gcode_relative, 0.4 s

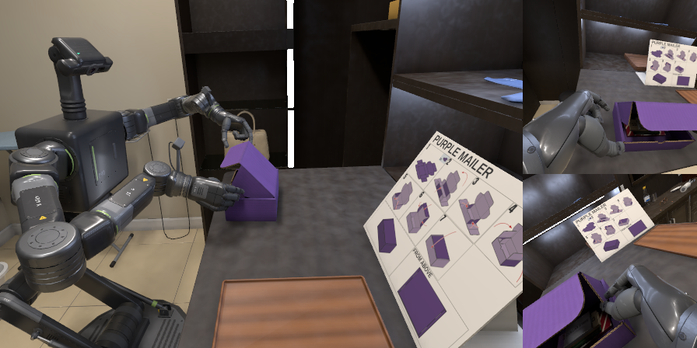R 524 -114 95, 61 67 -42, 74 -67 0, 0, tips 17 33 125, 17 52 126, 6 45 65, -10 42 59, -22 41 53. L 489 155 152, 19 -69 -70, -97 -22 -4, 45, tips 15 -6 125, 15 -88 125, 6 -43 74, -10 -41 66, -21 -39 59. Base. Camera 664 -920 484, -9 92 -39, 100 8 -4

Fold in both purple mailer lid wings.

T1 G91 G1 X0.3 Y-0.1 Z-0.2 A0.0 B0.0 C0.0 S0.0
T2 G91 G1 X16.3 Y-21.0 Z35.7 A10.8 B5.9 C-9.1 S45.7
